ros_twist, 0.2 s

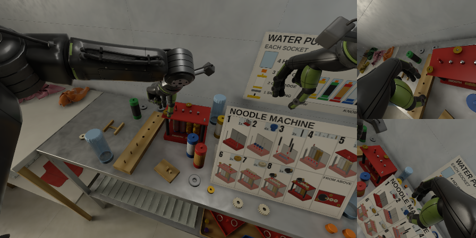R 423 -260 1181, 0 0 -100, 98 18 0, 34, tips 15 22 125, 24 72 126, 7 71 125, -10 40 66, -22 39 59. L 519 53 1060, -2 5 -100, -88 -48 -1, 39, tips 15 -19 124, 23 -73 125, 6 -74 125, -10 -40 66, -21 -39 59. Base. Head 1 43. Camera 106 0 1404, 73 2 -69, 2 -100 0

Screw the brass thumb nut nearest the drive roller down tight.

right_twist: {linear: {x: 0.000, y: 0.000, z: 0.000}, angular: {x: 0.00, y: 0.00, z: 0.00}}
right_gripper: {position: 0.034}
right_thumb: {thumb_x: 0.000, thumb_y: 0.000, thumb_z: 0.000}
right_index: {index_x: 0.000, index_y: 0.000, index_z: 0.000}
right_middle: {middle_x: 0.000, middle_y: 0.000, middle_z: 0.000}
right_ring: {ring_x: 0.000, ring_y: 0.000, ring_z: 0.000}
right_little: {little_x: 0.000, little_y: 0.000, little_z: 0.000}
left_twist: {linear: {x: 0.060, y: 0.008, z: -0.012}, angular: {x: -0.04, y: -0.04, z: 0.68}}
left_gripper: {position: 0.037}
left_thumb: {thumb_x: 0.000, thumb_y: 0.014, thumb_z: 0.000}
left_index: {index_x: 0.000, index_y: 0.005, index_z: 0.000}
left_middle: {middle_x: 0.000, middle_y: 0.007, middle_z: 0.000}
left_ring: {ring_x: 0.000, ring_y: 0.000, ring_z: 0.000}
left_little: {little_x: 0.000, little_y: 0.000, little_z: 0.000}
cmd_vel: {linear: {x: 0.000, y: 0.000}, angular: {z: 0.00}}
head: {pan: 0.00, tilt: 0.00}
